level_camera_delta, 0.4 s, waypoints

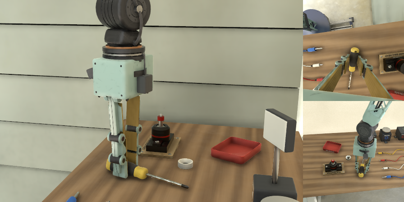R -57 356 824, 0 100 0, 48 0 88, 33. Camera 1234, 0 25 97, 100 0 0

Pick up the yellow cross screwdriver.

R500494500500500500493
